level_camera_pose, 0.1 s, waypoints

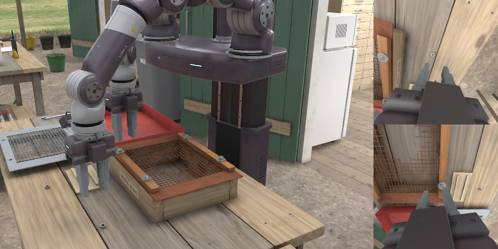R -171 397 1010, -1 100 -1, -76 -2 -65, 34. L -205 425 766, -1 100 -1, -81 -1 -59, 34. Base. Camera 532, 0 34 94, 100 0 0
R457599503499600499424498435034 L449606441499600499419499441034 B500500500

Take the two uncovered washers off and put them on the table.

R464599504500600499418499442034 L448603441499600500416499445034 B501500500
